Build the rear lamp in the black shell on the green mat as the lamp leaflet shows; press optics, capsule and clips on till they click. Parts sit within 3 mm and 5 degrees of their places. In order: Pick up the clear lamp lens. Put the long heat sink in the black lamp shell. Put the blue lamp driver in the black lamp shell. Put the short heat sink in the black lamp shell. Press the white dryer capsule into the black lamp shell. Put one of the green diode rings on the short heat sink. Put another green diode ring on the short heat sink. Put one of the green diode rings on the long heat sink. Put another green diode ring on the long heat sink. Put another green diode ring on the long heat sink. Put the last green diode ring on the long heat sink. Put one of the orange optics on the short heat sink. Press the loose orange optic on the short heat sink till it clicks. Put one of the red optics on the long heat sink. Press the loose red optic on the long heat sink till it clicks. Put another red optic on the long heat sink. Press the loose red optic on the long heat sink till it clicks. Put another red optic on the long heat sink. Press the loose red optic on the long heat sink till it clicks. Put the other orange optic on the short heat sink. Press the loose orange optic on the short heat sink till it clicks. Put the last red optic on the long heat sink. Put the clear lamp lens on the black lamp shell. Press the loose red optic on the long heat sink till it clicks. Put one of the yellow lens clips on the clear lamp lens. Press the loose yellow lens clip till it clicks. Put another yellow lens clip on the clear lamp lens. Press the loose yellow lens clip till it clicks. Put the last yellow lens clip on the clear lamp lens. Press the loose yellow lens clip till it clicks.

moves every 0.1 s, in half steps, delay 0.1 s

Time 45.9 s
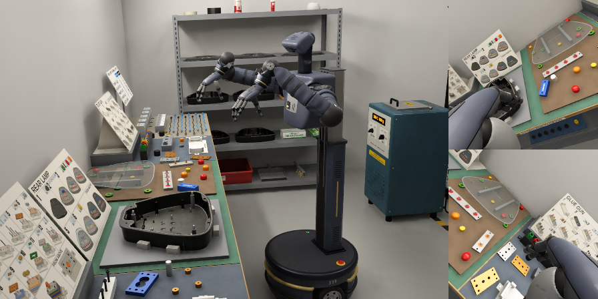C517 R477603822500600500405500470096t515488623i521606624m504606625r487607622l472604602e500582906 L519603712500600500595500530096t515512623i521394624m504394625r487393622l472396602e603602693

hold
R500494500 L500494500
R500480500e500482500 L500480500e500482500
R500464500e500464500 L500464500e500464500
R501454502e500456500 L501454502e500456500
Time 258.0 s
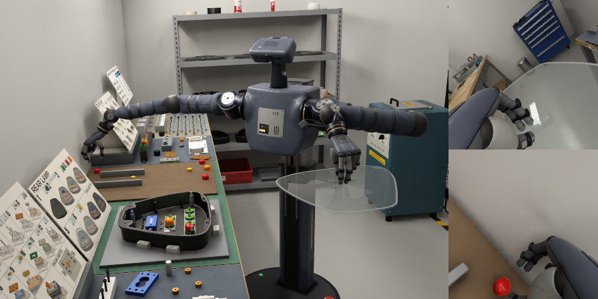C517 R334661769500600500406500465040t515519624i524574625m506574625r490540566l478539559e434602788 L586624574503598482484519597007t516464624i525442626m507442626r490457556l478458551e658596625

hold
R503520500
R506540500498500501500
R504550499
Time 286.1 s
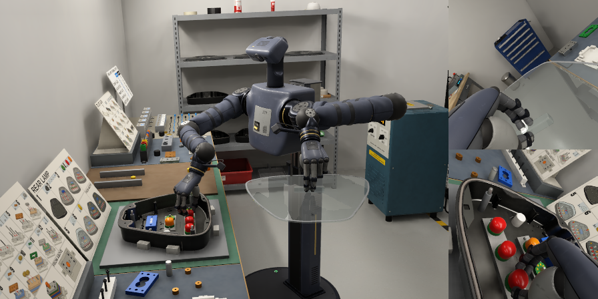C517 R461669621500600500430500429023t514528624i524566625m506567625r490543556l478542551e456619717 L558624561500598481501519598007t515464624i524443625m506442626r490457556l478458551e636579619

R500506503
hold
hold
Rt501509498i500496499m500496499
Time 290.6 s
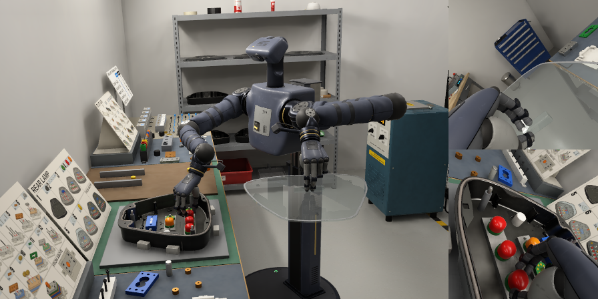C517 R461669621500600500430500429027t515525625i524567626m506567625r490541566l479540559e456619717 L558624561500598481501519598007t516465624i523442625m506443625r490457556l478458551e636579619

Rt500502499i500499499m501500500
Rt501512498i499497499m500498499r500500499
Rt502520495i498493498m500495497r500500497l500500498
Rt502524493i498489497m499491496 Li499511496m499508496
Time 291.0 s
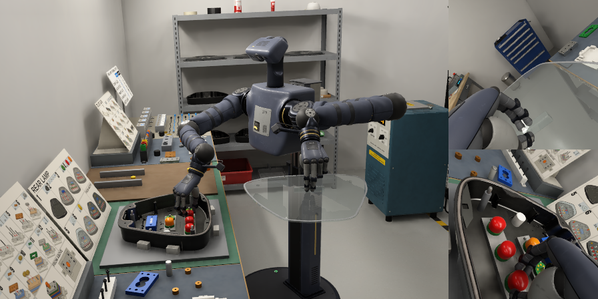C517 R461669621500600500430500429025t515526625i524565625m506566625r490541566l479540559e456619717 L558624561500598481501519598007t516465624i523442625m506443625r490457556l478458551e636579619

Rr500500497l501500497
R498496501i498488496m500490496r500500497
R498492501l501501498
R498490501r500500497l500500498
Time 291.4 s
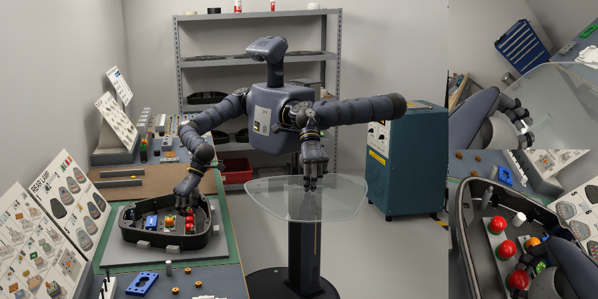C517 R461669621500600500430500429023t515527624i523565625m506565625r490540562l479540556e456619717 L558624561500598481501519598007t516465624i524443625m506443625r490457556l478458551e636579619

hold
Rt502523493r500501497l500500498
hold
Rr500501497l500501498
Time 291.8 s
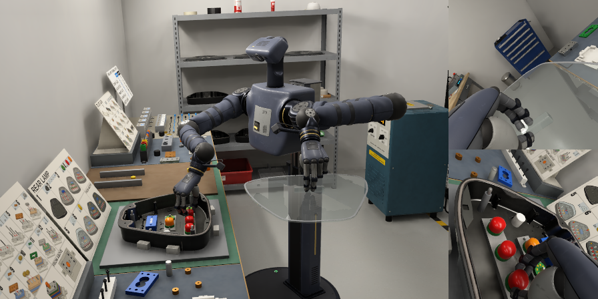C517 R461668621500600500430500429023t515527625i523565625m506565625r490541559l479540553e456618717 L558624561500598481501519598007t516465624i524443625m505443625r490457556l478458551e636579619

R498498501t501512497i499494498m500495498r500500499l500500499 Lt501480492
R498500501t500501500i500500501m500499500r500499501l500500501
R500502503t500499500i500502500m500502500
Rt500498500i500503500m500503500
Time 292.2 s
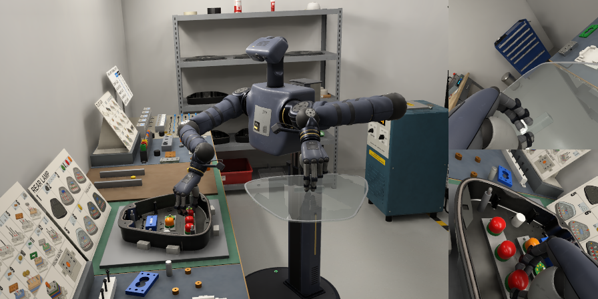C517 R461669621500600500430500429026t515525625i524566626m506566625r490540559l478540553e456619717 L558624561500598481501519598007t515464624i524443625m505442625r490457556l478458551e636579619

Rt500497499i500504499m500504499
Rt500494500i500507500m500507500r500500502l500500501
R501486504t500495500r500499503l500500502
R499464508t500497500r500500502
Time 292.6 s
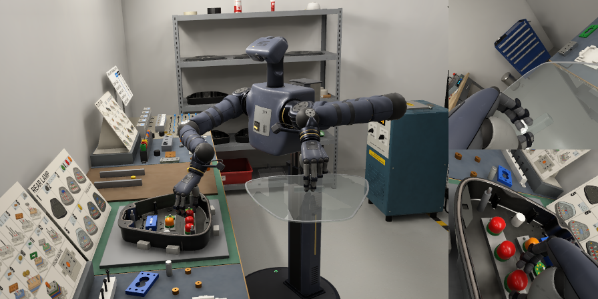C517 R461668621500600500430500429038t515520625i524573626m506573625r490540561l478540554e456618717 L558624561500598481501519598007t515464624i524443625m505442625r490457556l478458551e636579619

R501448526r500500502l500500502e479472516
R503442553r500500502e465472539
R506452580500494500500r500500502l500500502e454482563
R507472600500480500500r500500502e448492587
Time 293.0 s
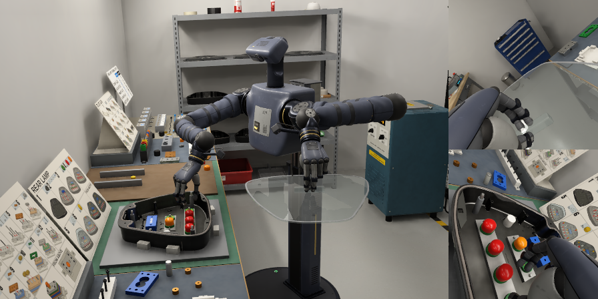C517 R462657631499600500431499428040t515519624i524574626m506574625r490540563l478540557e449613725 L558624561500598481501519598007t515464624i524443625m505442625r490457556l478458551e636579619

R506488611502470499500r500500502l501500502e449498606
R506498614502466499500r500500502e456504615
R507500615502464499500e466504620
R509502614502464499500l500499501e474500623
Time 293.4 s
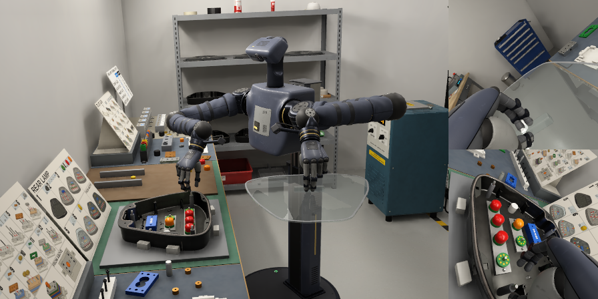C517 R463655658499600500453499412040t515519624i524574626m506574625r490540566l479540559e439613749 L558624561500598481501519598007t515464624i524443625m505442625r490457556l478458551e636579619

R508502613500464497500e486498624
R508504613500464497500e494494630
R509504614502464499500
R509504614502464499500
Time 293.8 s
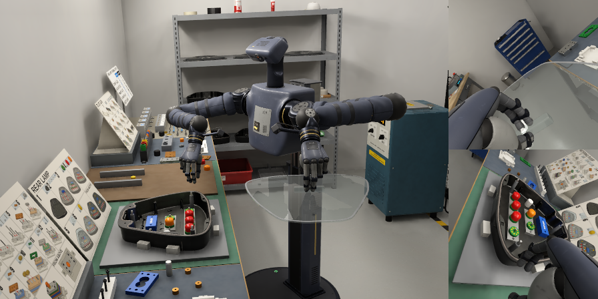C517 R464656679500600500474499403040t515519624i524574626m506574625r490540566l478539559e437612777 L558624561500598481501519598007t515464624i524443625m505442625r490457556l478458551e636579619

R508506613502464499500
R508508613500464500500
R508508613502464499500
R508508613502464499500
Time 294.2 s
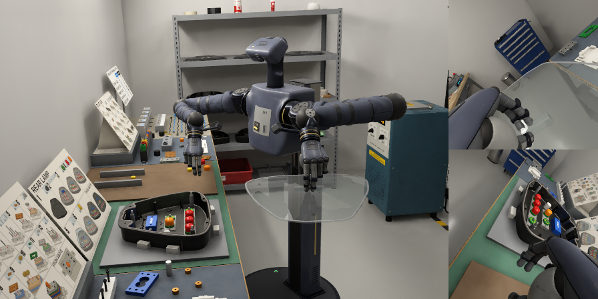C517 R466657703499600500500500400040t515519624i524574626m506574625r490540566l478539559e445609805 L558624561500598481501519598007t515464624i524443625m505442625r490457556l478458551e636579619

R506508611500464497500
R506508611500464497500
R506508614500464500500
R506508614500466500500
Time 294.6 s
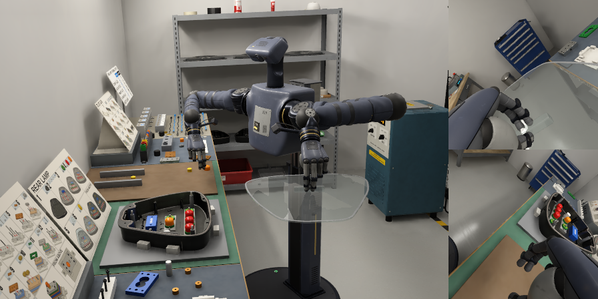C517 R467658727500600499527500404040t515519624i524574626m506574625r490540566l478539559e463603828 L558624561500598481501519598007t515464624i524443625m505442625r490457556l478458551e636579619

R506508611502470499500
R506508611502478499500
R505508607502488499500
R504508600e595472539
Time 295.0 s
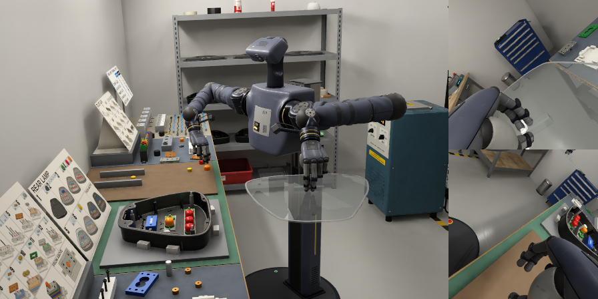C517 R469660750500600499542499409040t515519624i524574626m506574625r490540566l478539559e484594843 L558624561500598481501519598007t515464624i524443625m505442625r490457556l478458551e636579619

R504506584
R504504565 Lt503481493m500509496
R503504543
hold
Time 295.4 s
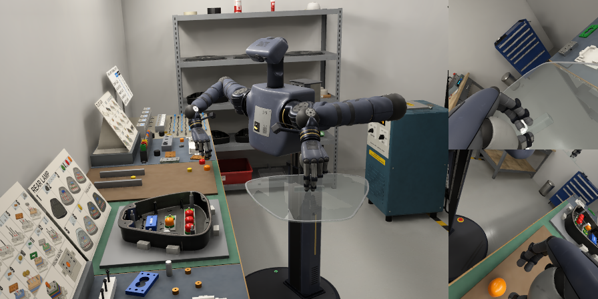C517 R469661765500600500542500409040t515519624i524574626m506574625r490540566l478539559e498590847 L558624561500598481501519598007t515464624i524443625m506442625r490457556l478458551e636580619

hold
hold
hold
R505520503
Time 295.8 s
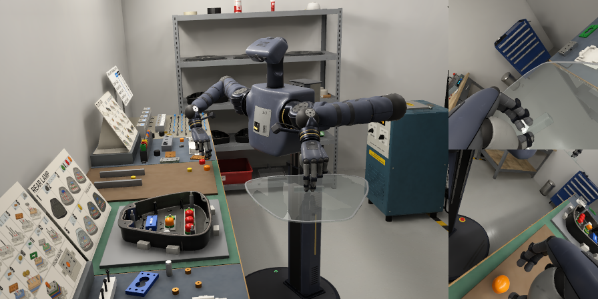C517 R469661765500600500542500409040t515519624i524574626m506574625r490540566l478539559e498590847 L558624561500598481501519598007t515464624i524443625m506442626r490457556l478458551e636580619

R508540503
R507550505
R504552505
R501544502
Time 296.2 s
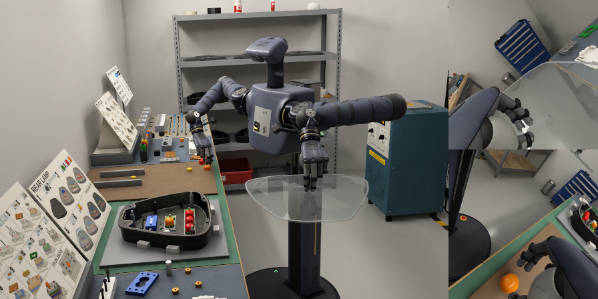C517 R471671765500600500542500409040t515519624i524574626m506574625r490540566l478539559e495591847 L558624561500598481501519598007t515464624i524443625m506442626r490457556l478458551e636580619

R500532500
R501516502
hold
hold
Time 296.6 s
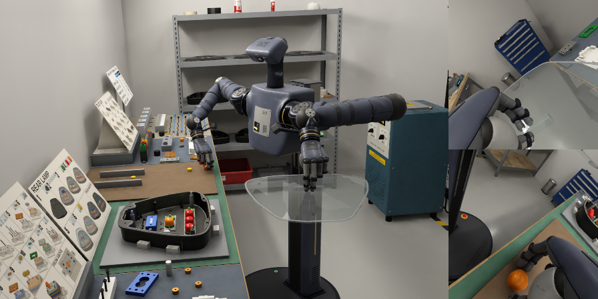C517 R471675765500600500542500409040t515519624i524574626m506574625r490540566l478539559e493591846 L558624561500598481501519598007t515464624i524443625m506442626r490457556l478458551e636580619

Rt500505500i500495500m500497501
Ri500494500m500496501
Rt500505500i500494500m500495500
Rt500505500i500494500m500494500
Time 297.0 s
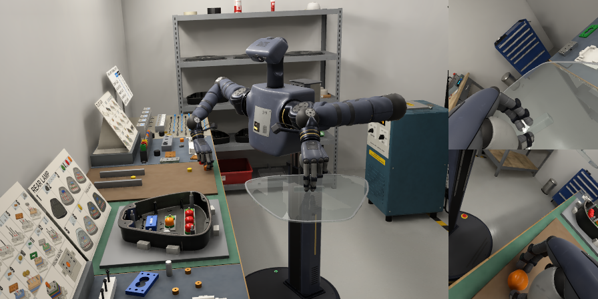C517 R471675765500600500542500409031t515524624i524568626m506570626r490540566l478539559e493591846 L558624561500598481501519598007t515464624i524443625m506442626r490457556l478458551e636580619

Rt500504500i500494500m500494500
Rt500499500i500498500m500494500
Rt500503499i500497499m500498499
Rt501511497i499495498m500497498r500501499l501500499
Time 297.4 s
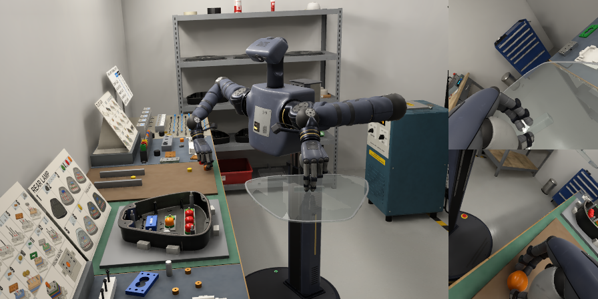C517 R471675765500600500542500409027t515523625i524565626m506565626r490540566l478539559e493591846 L558624561500598481501519598007t515464624i524443625m506442626r490457556l478458551e636580619

Rt502518496i499493498m500495498r500500497l501500497
Ri499493498m500494498
R500496500i499492498r500500497l501500497
R500478500t501515496m499493497r500500497
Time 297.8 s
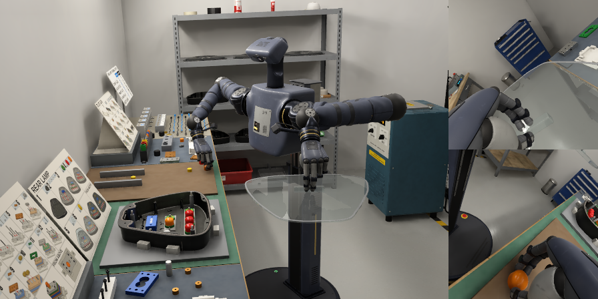C517 R471675765500600500542500409024t515527624i524565626m507566626r490540562l479539556e493591846 L558624561500598481501519598007t515464624i524443625m506442626r490457556l478458551e636580619

R500456500i499491498r500500497l500500498
R498434491
R495422476t502516495i498491497m500493497r500500497l500500498
R490430445500508500500t502517495m500492497l500501498
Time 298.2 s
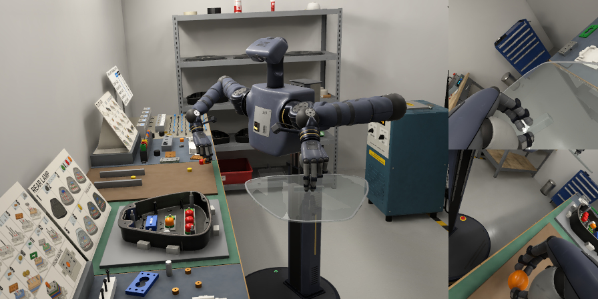C517 R470662763500600500542500409024t515526624i524564626m506565625r491540559l479539554e497590847 L558624561500598481501519598007t515464624i524443625m506442626r490457556l478458551e636580619

R482448418500518500500i498491497r500501498l500501498
R477470401500526500500
R476486393500532500500
R478496392499534498500r499501499l500501499
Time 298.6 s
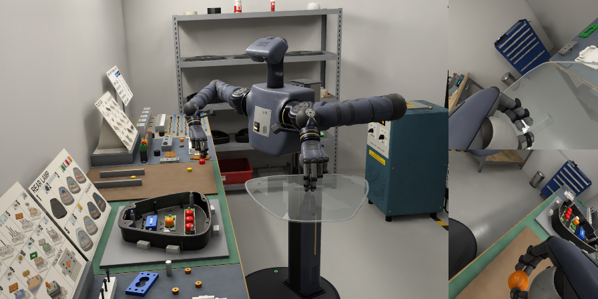C517 R466654743500600501526501403024t515526624i524565625m506565625r491541558l479540552e479596840 L558624561500598481501519598007t515464624i524443625m506442626r490457556l478458551e636580619

R478498392497534500500e394532433
R478500392498534501500
R477500391498534501500r500502499
R477502391500534500500
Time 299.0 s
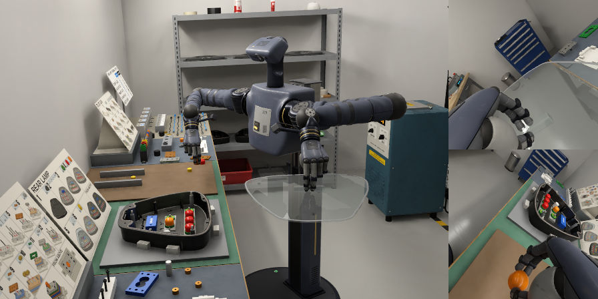C517 R462654719500600500501500400024t515526624i524565625m506565625r490542556l478541551e457603823 L558624561500598481501519598007t515464624i524443625m506442626r490457556l478458551e636579619

R475500392498534501500
R475500392498534501500
R476502393498534501500
R476502393500534503500
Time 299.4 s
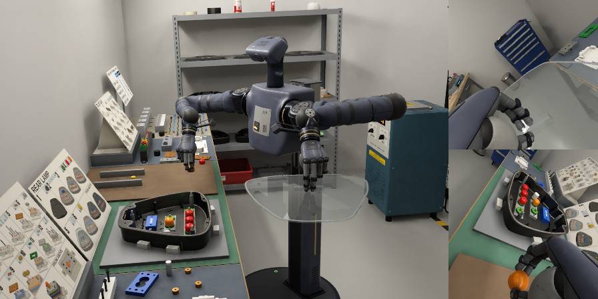C517 R457654695501600500477500403024t515526624i524565625m506565625r490543556l478541551e442609798 L558624561500598481501519598007t515464624i524443625m506442626r490457556l478458551e636579619

R475502392501534502500
R475500392500534500500
R475502392498534501500
R476502393500534503500e496502379
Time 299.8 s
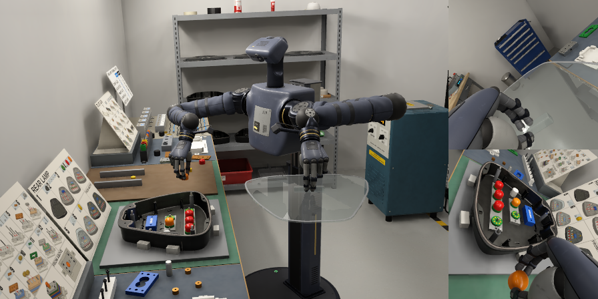C517 R452654672501600500453500412024t515526624i524565625m506565625r490543556l478541551e437612771 L558624561500598481501519598007t515464624i524443625m506442626r490457556l478458551e636579619

R476502393501534502500e506498376
R475502392501534502500e514496382
R474502393500532503500
R475502395500522503500
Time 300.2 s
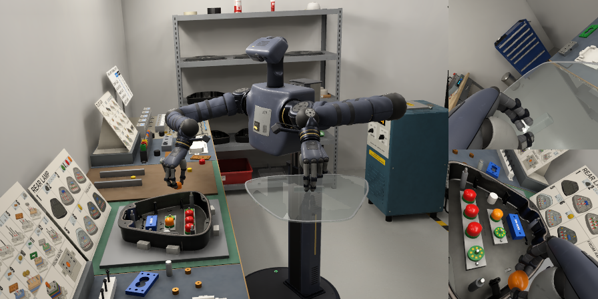C517 R447653648501600500433500426024t515526624i524565625m506565625r490543556l478541551e440611745 L558624561500598481501519598007t515464624i524443625m506442626r490457556l478458551e636579619

R476506396500510500500
R477512406498504501500
R479520421500502503500
R484528445
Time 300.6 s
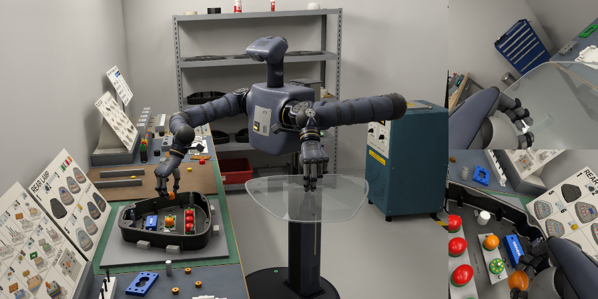C517 R443656627501600500429501429024t515526624i524565625m506565625r490543556l478541551e448611725 L558624561500598481501519598007t515464624i524443625m506442626r490457556l478458551e636579619

R489532469
R492524491
R496510501
hold
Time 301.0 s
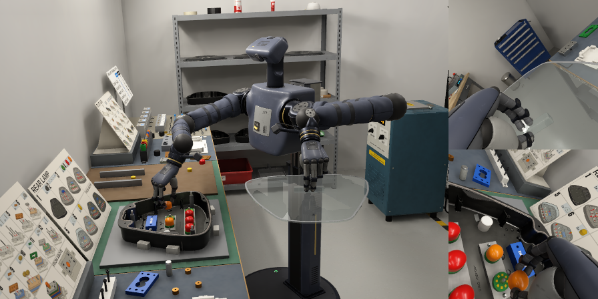C517 R442660623500600500429500429024t515526624i524565625m506565625r490543556l478541551e451613721 L558624561500598481501519598007t515464624i524443625m506442626r490457556l478458551e636579619

hold
R506514492
R515526484e514508483
R512526487e511504488
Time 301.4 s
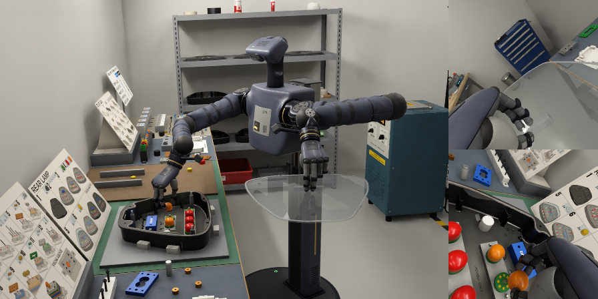C517 R443663621500600500430500429024t515526624i524565625m506565625r490543556l478541551e453614720 L558624561500598481501519598007t515464624i524443625m506442626r490457556l478458551e636579619

R503516497
R500512503
R500512503
R500512503
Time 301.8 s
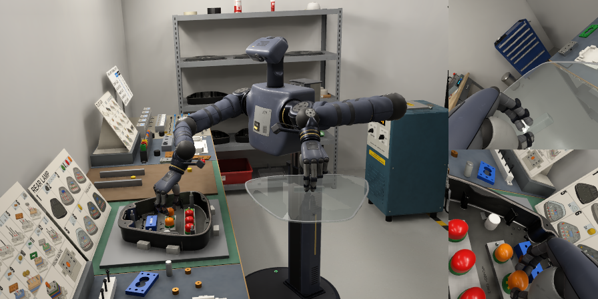C517 R444666620500600500429500429024t515526624i524565625m506565625r490543556l478541551e453615719 L558624561500598481501519598007t515464624i524443625m506442626r490457556l478458551e636579619

R501512502
R498510501
R498510501 Lt504480493i497512496
hold
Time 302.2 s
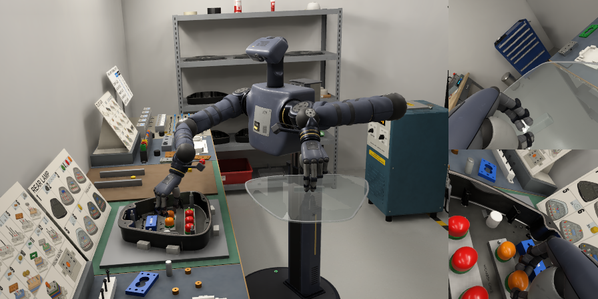C517 R444669620500600500429500429023t515526624i524564625m506565625r490543556l478541551e454617719 L558624561500598481501519598007t515464624i524443625m506442626r490457556l478458551e636579619

hold
hold
Rt501513497i499493498m500495498
Rt500504499i500498499m500498499
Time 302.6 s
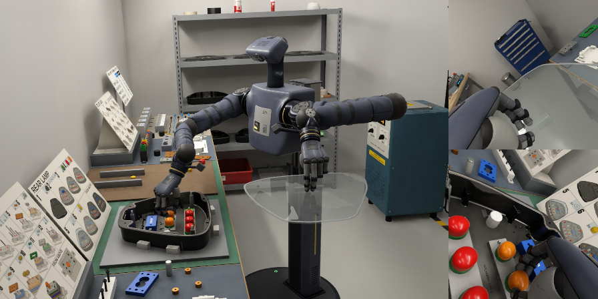C517 R444669620500600500429500429024t515526624i524564625m506565625r490543556l478541551e454617719 L558624561500598481501519598007t516465624i523442626m506443625r490457556l478458551e636579619

Rt500499500i500501500m500501500
Rt500498500i500502500m500502500
Rt500497500i500503500m500503500
Rt500497500i500504500m500504500
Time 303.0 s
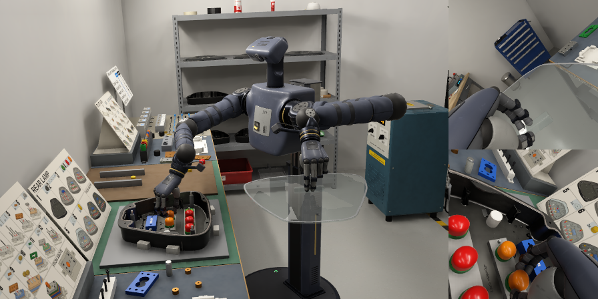C517 R444669620500600500429500429029t515524624i524567625m506568625r490543556l478541551e454617719 L558624561500598481501519598007t516465624i523442626m506443625r490457556l478458551e636579619

Ri500505500r500500501l500500501 Lt502480493i498512495
Rt500499500i500503500m500502500r500498504
R501496502m500501500r500499503l501498505
R500480503m500501500r500498506l500499503
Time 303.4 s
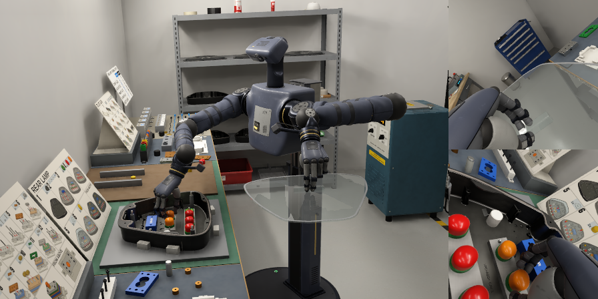C517 R444669620500600500429500429034t514522624i524571625m506571625r490541559l478541553e454617719 L558624561500598481501519598007t516465624i523443625m506443625r490457556l478458551e636579619

R497464500l501498504
R489466494r500500504l501498503
R484480485r500500502l501499503
R480494480r500500502
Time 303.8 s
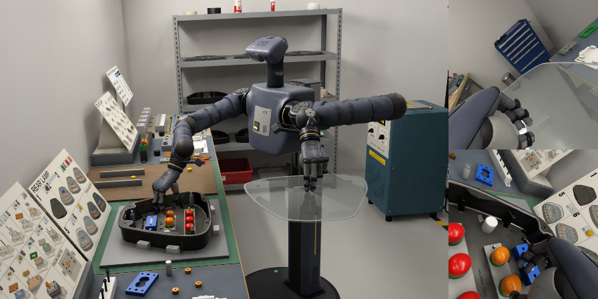C517 R441663618500600500429500429035t514522624i524571625m506571625r490540564l479538558e454614718 L558624561500598481501519598007t516465624i523442626m506443625r490457556l478458551e636579619

R480504483r500500502
R489516491l500500501
R496524498
R500532503t501501500 Lt501480492
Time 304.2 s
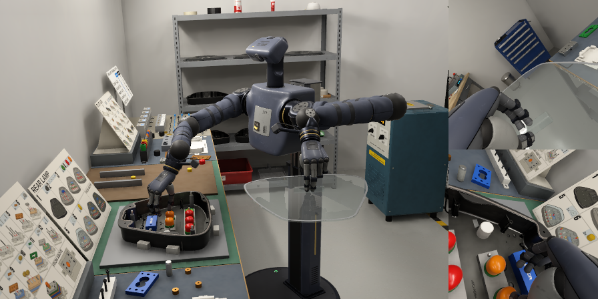C517 R439664616500600500430500429036t514521624i524571625m506571625r490541566l479539559e456614715 L558624561499598481501519598007t516465624i523442626m506443625r490457556l478458551e636579619

R498540501
R496538501t502501501
R494536502
R494518502t504501502
